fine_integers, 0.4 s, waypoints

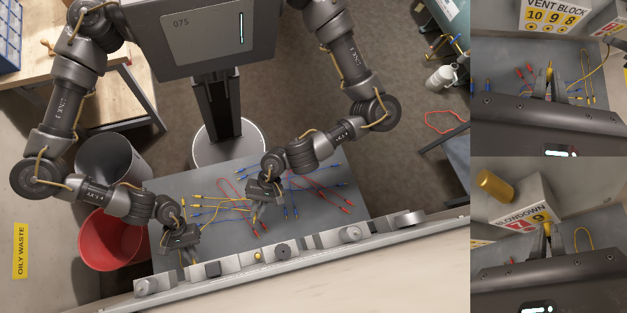R 627 -206 154, 70 15 -70, 0 -98 -21, 10. L 539 21 179, 54 -40 -74, -33 -91 25, 10. Base. Camera 649 -34 1078, -33 4 -94, 22 97 -4
62684,-20552,15356,-27306,1193,-11115,994,53905,2110,17937,26170,-3363,8874,1044,0,0,0

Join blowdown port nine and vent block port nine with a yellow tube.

62264,-20657,15609,-27310,1195,-11111,2543,53999,2016,17853,26304,-3252,8941,0,-26,0,-8
